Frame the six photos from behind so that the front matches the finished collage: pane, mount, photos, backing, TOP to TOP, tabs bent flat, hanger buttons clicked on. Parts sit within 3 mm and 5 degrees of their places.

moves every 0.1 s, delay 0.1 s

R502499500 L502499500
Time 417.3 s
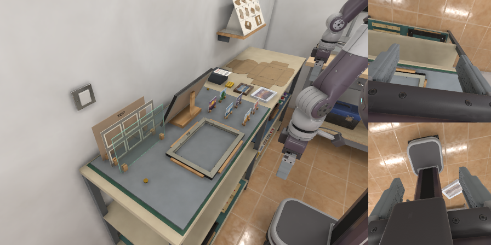C539 R652609479500600500559500581094e693497466 L579627360499600500442499419094e617512369

B499501499
B498505497
B496510494
B494515490
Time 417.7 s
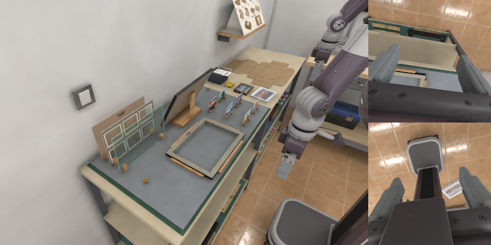C539 R653609478500600500560500580094e693497464 L578627359499600499441499419094e617512367

B491520487
R500499498 B489526484
B487530481
B486534479
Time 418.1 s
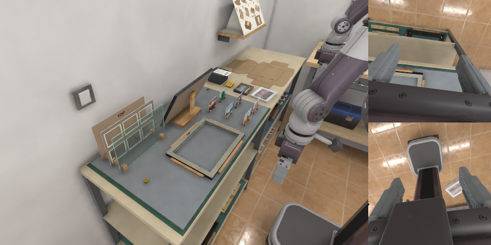C539 R653609471500600500563500578094e693497457 L574627355499600499438499422094e614512362

B484539476
L500499500 B483543473
B481547470
B480550468
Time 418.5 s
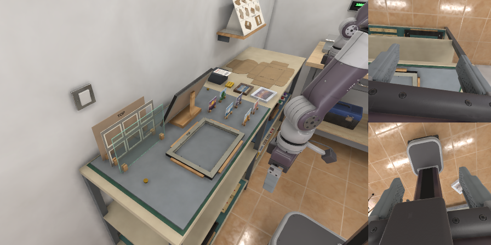C539 R653609456500600500569500573094e692497440 L565627347499600499432499427094e606512352

B478554466
B477557465
B476560463
B475562461
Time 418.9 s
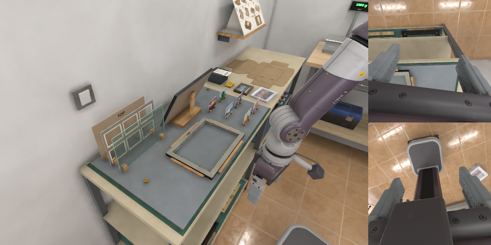C539 R651609434500600500577500564094e687497411 L551627335499600500424499435094e590512335

B475564460
B474566459
B474567458
B473568457
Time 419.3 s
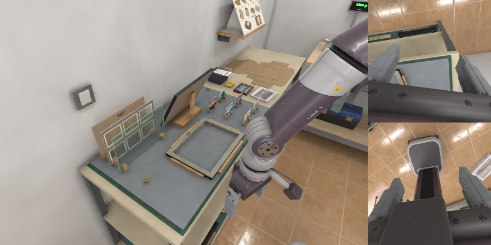C539 R647609414500600500583500555094e681497390 L536627327499600500417499444094e578512324

B473569457
B473569457
B473569457
B473568457
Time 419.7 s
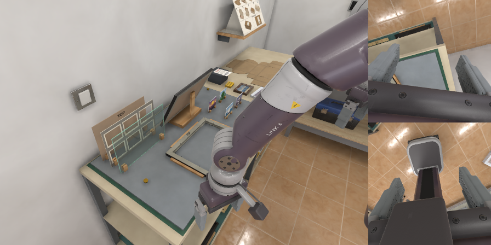C539 R639609390500600500590500544094e670497363 L518627319499600500411499455094e559512310

B474567458
B474565459
B475564460
B476562462
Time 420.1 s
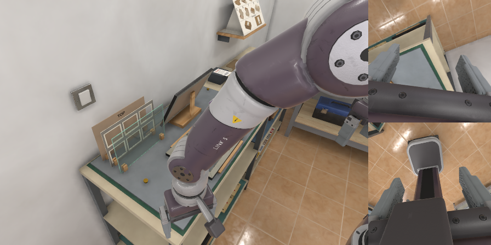C539 R628609369500600500595500532094e656497337 L499627313499600500406499467094e539512300

B477559463
B477556465
B478553467
B480550469
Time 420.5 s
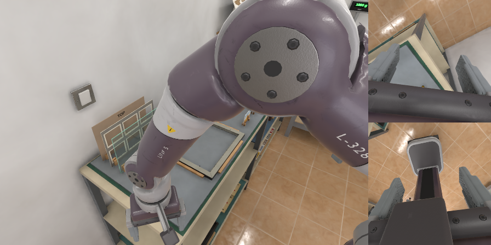C539 R617609351500600500598500521094e641497317 L482627310499600500403499478094e520512292

B482546471
B483542473
B484537476
B486533479
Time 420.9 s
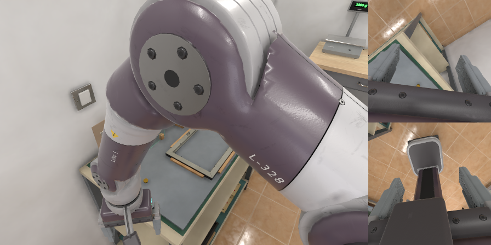C539 R606609338500600500599500512094e624497299 L468627310499600500401499487094e501512288

B488529482
B490524485
B492519488
B494514491
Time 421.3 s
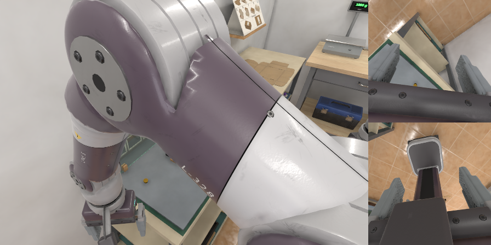C539 R600609331500600500600500507094e618497293 L461627309499600500400499491094e495512286

B496510494
hold
B500505498
B500512495
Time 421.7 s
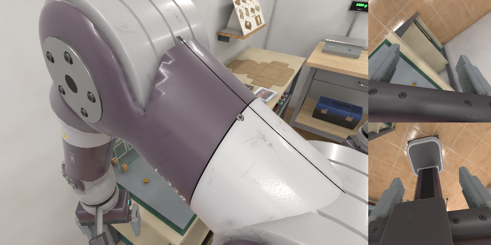C539 R598609330500600500600500506094e614497290 L459627310499600500400499493094e491512286

B500523490
B501533485
B502542482
B502550479
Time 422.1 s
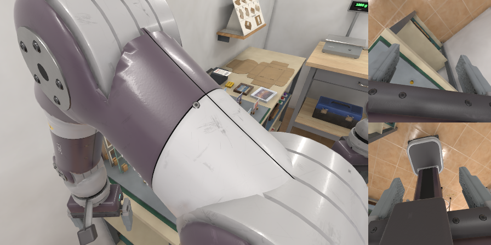C539 R591609329500600500600500502094e606497289 L451627314499600500400499497094e483512288

B502555476
B502558474
B502560474
B502560474
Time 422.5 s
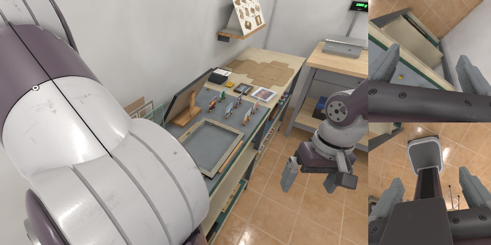C539 R572609327500600500600500495094e586497286 L431627323499600500400499504094e463512294

B502559475
B502555477
B502549479
R503500499 B502541482
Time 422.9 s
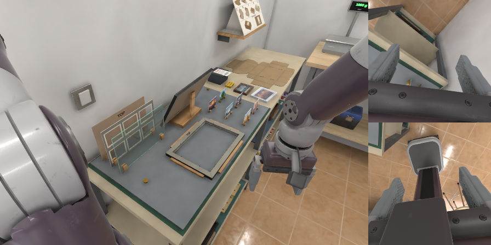C539 R550609327501600500599499487094e559497285 L410627334500600500401500512094e438512305

B501533485
B500523490
B500513494
hold
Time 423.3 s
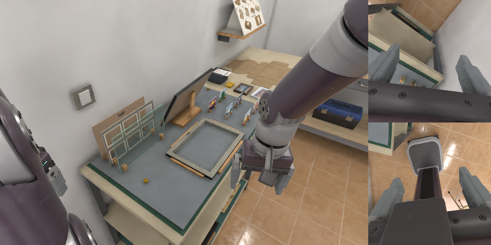C539 R543609328500600500599500484094e551497285 L403627339500600500401500515094e430512308

hold
hold
hold
hold
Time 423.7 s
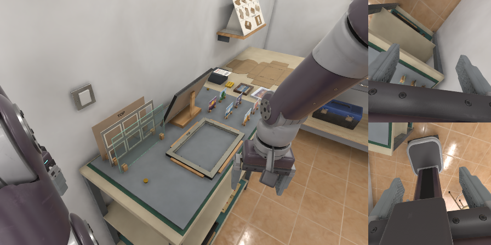C539 R544609328500600500599500484094e550497286 L404627339499600500401499515094e429512309

hold
R500502499 L500502499
R502507498e500508500 L502506498e500508500
R503513498e500515498 L503512498e501514499
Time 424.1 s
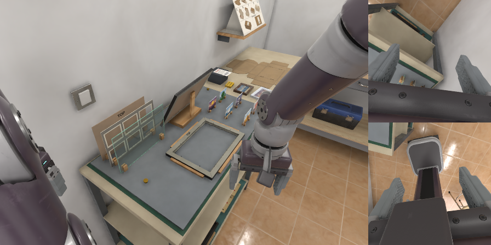C539 R543610328500600500599500484094e550497286 L403628339499600500401499515094e428513309

R502519498e500520499 L502518499e501520500
R501523499e499522502 L500522499e499523501
R500526499e499523504 L500526499e498524502
R500523499e500522502 L501523499e499522501
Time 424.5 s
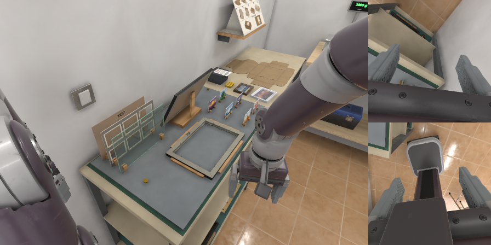C539 R543619328500600500599500484094e550505286 L403637339499600500401499515094e428521309

R501520499e500521500 L501520499e500520500
R502519499e500520499 L501518499e500520500
R502519498e500520500 L501519498e500520500
R501518499e500519499 L501518499e501520499
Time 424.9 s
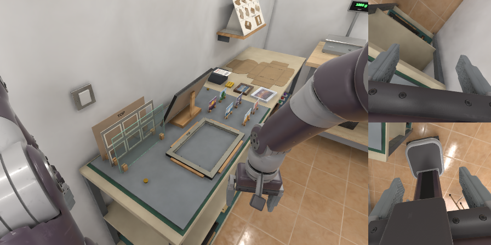C539 R543629328500600500599500484094e550515287 L403647339499600500401499515094e428530310

R500519499e500520499 L501518499e501520499
R500520499e500521499 L501519499e500520500
R501521499e500521500 L501521499e499521501
R501520499e500521500 L501520499e500521500
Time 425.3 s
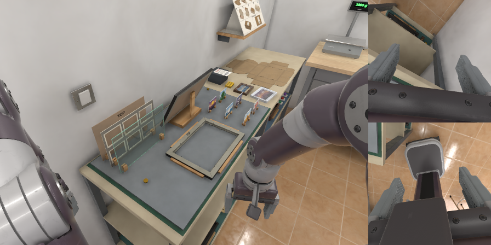C539 R543638328500600500599500484094e549524287 L403656339499600500401499515094e428539310

R501520499e500520500 L501519499e501520499
R501520498e500520500 L501519499e500520500
R501519498e500520500 L501518499e500520500
R501518499e500520499 L501518499e501519499
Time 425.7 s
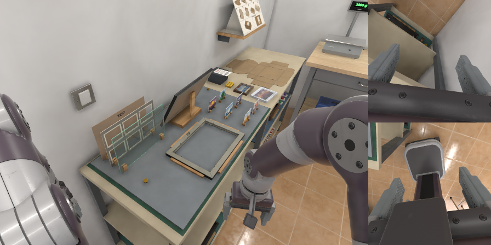C539 R543647328500600500599500484094e549533287 L403665339499600500401499515094e428548310

R501515499e501519497 L501515499e502518498
R501510499e501515495 L501510498e502513497
hold
R501501499
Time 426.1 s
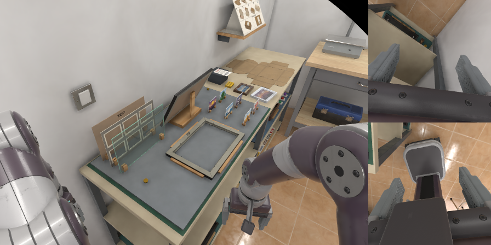C539 R543653328500600500599500484094e550541285 L403671339499600500401499515094e429556309

hold
hold
hold
R501499500500501500460 L500499502500503501460
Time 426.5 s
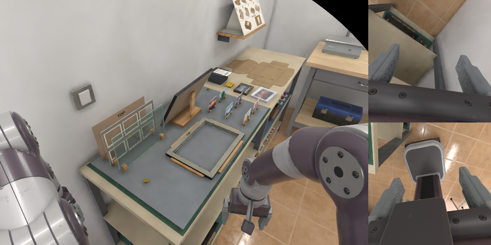C539 R543653328500600500599500484094e550541286 L403671339499600500401499515094e429556309

R501499503501503501460 L499499506500506502460
R501499507501506502460 L497500512501512504460
R500498510501508502460 L495500518501518507466
R499496515502511503464 L493498525501524509500
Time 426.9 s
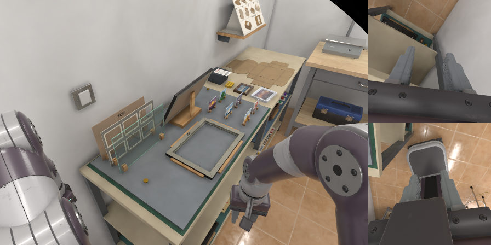C539 R543652331498600501597502476014e550541287 L402671345493600501406493532024e430557312

R499495520502514504500 L493498532502530511500
R500495524502518505500 L494498538503535513500
R499495528502520506500 L495497543504538515500
R498493534503523508500 L500495547508538514500
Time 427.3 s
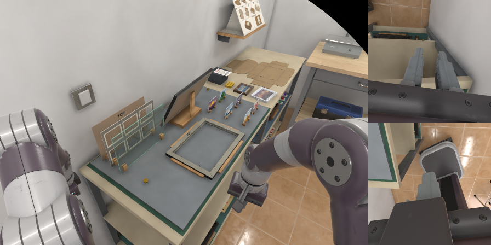C539 R542650340493600504589508455000e551542290 L399670359480597510430479568024e432559316

R498492538504525509500 L505493548512536513500
R498491539503525510500 L510491544516533512500
R498491539503525510500 L518490539519532511500
R499492536503522510500 L523490529519529511500
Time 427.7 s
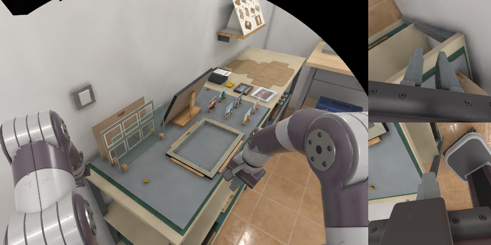C539 R541647357482598512565521427000e553545296 L402668379474588539479455587024e436562318

R499493532502519510500 L524491518517526511500
R498493530502518509500e503504508 L524492512516523511500e515524472
R498492535502520511500e502503506 L527492509517526514500e511519478
R497490544502523514500 L531492505518531519500e506512486
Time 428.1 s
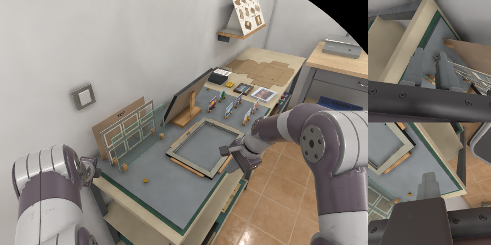C539 R540644374472593523532531411000e555550304 L414664388483568571527433570024e444573305

R497489550501525516500e504510513 L532491500520533523500e498507496
R497489551501525518500e507521522 L531492496520533524500e490506504
R497489551502523519500 L528493493521532524500e484512508
R497488549502522519500 L525495492523532524500e479519509
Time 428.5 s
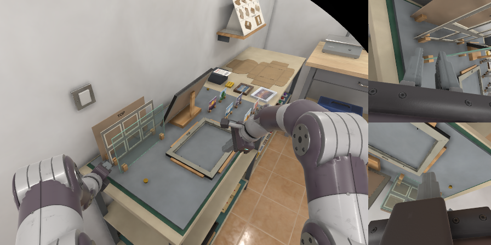C539 R539640393461586534495535406000e557556312 L426661388501545589570436532024e443575304

R497488546502520518500 L522495491524531523500
R497489542502517517500 L518497490525530522500
R498489537502514516500 L513498490525527521500
R499491532502512514500 L508499490524524518500
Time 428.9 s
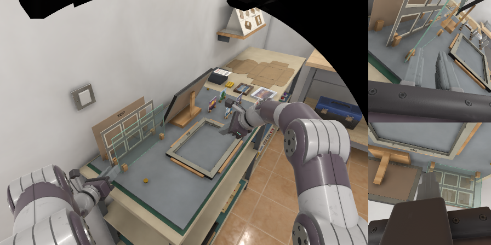C539 R538635413452574547461530413000e560566320 L435660384532518593590464476024e434585307

R499493526503509512500 L505500492521520515500
R499494520503507510500 L503500494516515512500e484522508
R500495514502505507500 L502500496512510509500
R500496509501503504500 L501499497508507506500
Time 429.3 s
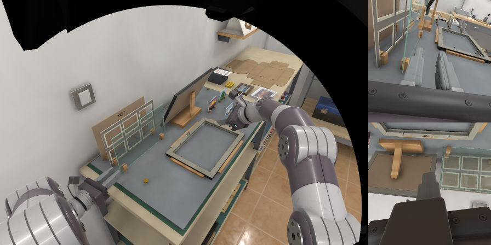C539 R537633424447564555446524419000e561575326 L437661382554502584584494446024e426598309

R500497504501502502500
L501499498501501501500
hold
hold
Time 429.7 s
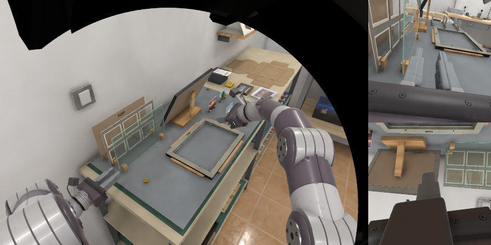C539 R537632426447563557443523421000e561577327 L437661381558500581581501442024e425600309

hold
hold
R502499498
L501497499
R502498497
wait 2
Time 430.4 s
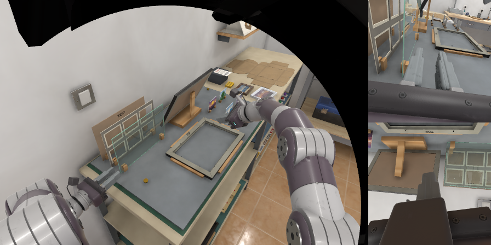C539 R538632426447563557443523421000e562576326 L437660381558500581581500442024e425600309

L500499500500500500532
L495499506
L490499513
L486499523500501499500
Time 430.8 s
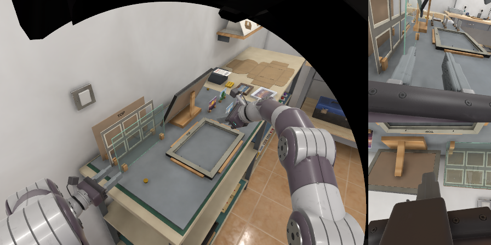C539 R538632426447563557443523421000e562576326 L436660383558500581581500442056e424600310

L487498531
L497499530
L508499526
L513498520
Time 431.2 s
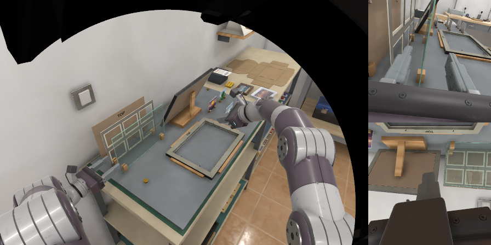C539 R537632426447563557443523421000e562576326 L431660395559500580580499441056e423605316

L512498515
L507499507
hold
hold
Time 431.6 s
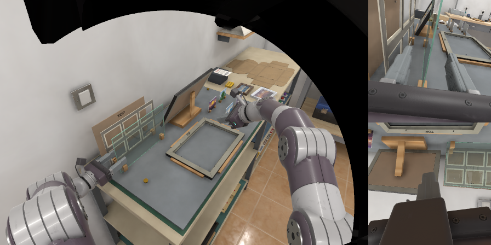C539 R538632426447562557443523421000e562576326 L436660402559500581581499441056e426607320

L501498499
hold
hold
L501499499500500500460
L500499499500500500460
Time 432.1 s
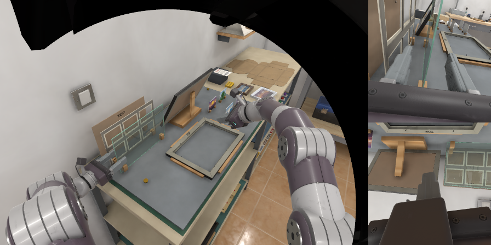C539 R538632426447563557443523421000e562576326 L436660402559500581581499441056e426606320

L500499499501500500460
L501498499501500500483
hold
L501498498500500500500
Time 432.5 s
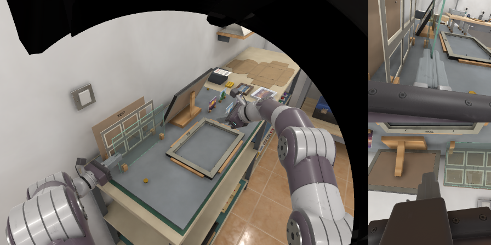C539 R538632426447563557443523421000e562576326 L436660402559500581581500441002e426607320

L499498496
L496497491
R501499498 L492497486
L490496483
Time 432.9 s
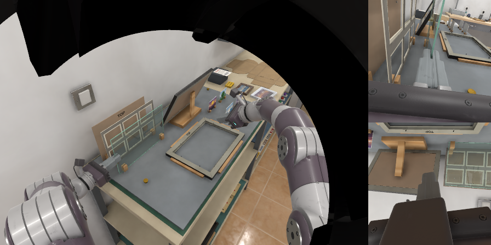C539 R538632426447563557443523421000e562576326 L434660400559500581581500441002e425606319

L489493482
L490488483
L493481487
L496473492
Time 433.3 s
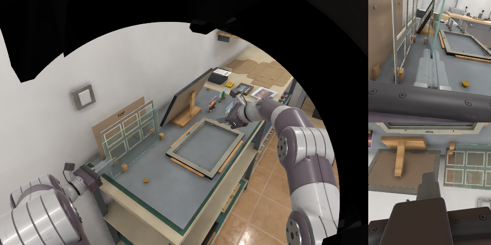C539 R538632426447563557443523421000e562576326 L429656393559501581581499441002e422601313

L499470496
L500475497
L500484498
L500492499
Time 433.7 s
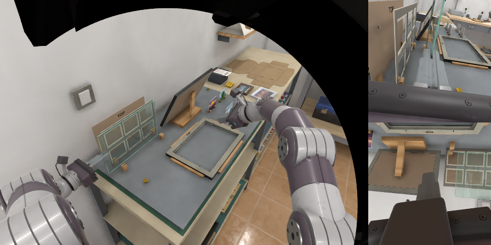C539 R538632426447563557443523421000e562576326 L428647391559501581581500441002e423594311

hold
hold
L501498498502500499500
L505497495
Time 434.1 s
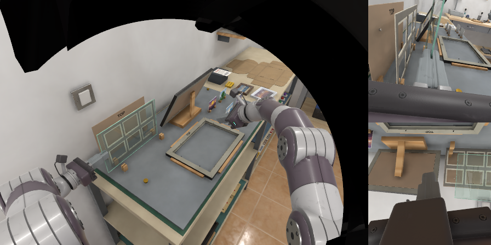C539 R538632426447563557443523421000e562576326 L428646392559501581581500441002e423593311

L512497491502500499500
L523496484501500498500
L535497475499500495500
L542497470496501490500
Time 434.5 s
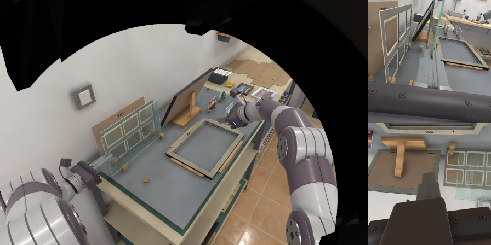C539 R538632426447563557443523421000e562576326 L435646387558500581581498442002e426591309

L544499470492501485500
Re500502502 L540500474488501481500e513486498
Re500502502 L536501479487501479500e510488503
Re500502501 L532502483487501479500e509493505
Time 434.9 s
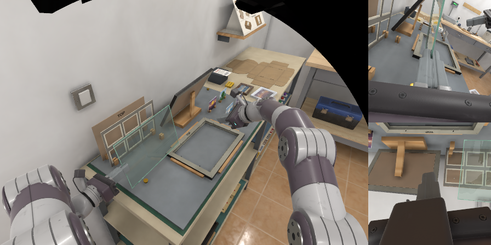C539 R538632426446562557443523421000e562576326 L452646375558500581578471445002e434584305

L528503486487501479500
L525502490487501478500
L524502493487501478500
L523503495487501479500
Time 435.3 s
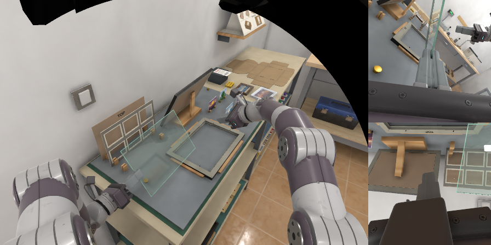C539 R538632426447563557443523421000e562577326 L464648371558500582563437455002e438582307

L522503497486501480500
L521503500486501480500
L521503503486501480500
L522504506485500480500
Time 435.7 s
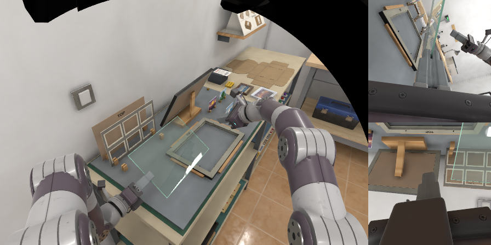C539 R538632426447563557443523421000e562576326 L474651371558502581537410476002e444582313

L523504510485500481500
L526504517485500483500
L529505524485499484500
L531505531488499488500
